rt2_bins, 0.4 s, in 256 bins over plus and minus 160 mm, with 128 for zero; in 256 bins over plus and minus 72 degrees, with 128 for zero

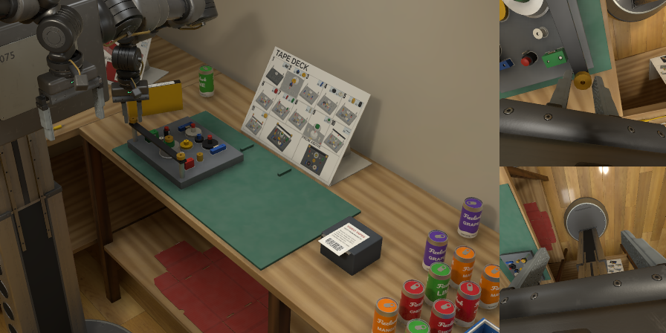R 315 -30 534, 0 0 -100, 0 -100 0, 110. L -191 453 124, 0 0 -100, -57 -82 0, 31. Base. Camera 1506 -687 1335, -59 57 -57, 70 72 0

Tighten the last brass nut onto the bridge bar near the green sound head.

0 128 128 128 128 128 128 0 128 128 128 128 128 207 176 128 128 128
